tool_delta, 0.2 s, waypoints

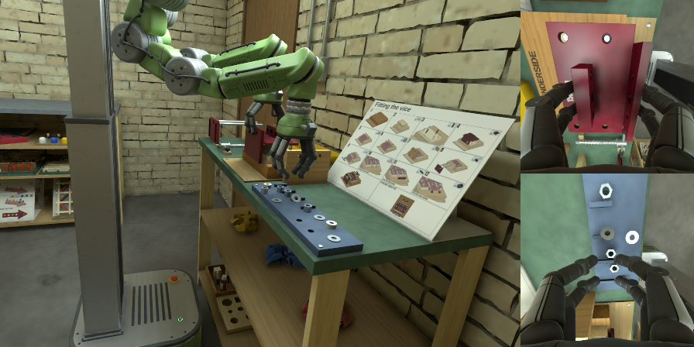R 98 223 778, -1 100 0, -94 -1 -33, 24, tips 18 -20 146, 18 20 147, -18 20 146, -18 -20 147. L 31 166 1055, 0 100 0, -93 0 -36, 80, tips 18 49 147, 18 -47 147, -18 -47 147, -18 49 147. Base. Camera 1153, 2 29 96, 100 -8 0

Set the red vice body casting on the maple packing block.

R500501499500500500501t500500500i500500500m500500500r500500500 L500501496500500500485t500473496i500542491m500542491r500460492
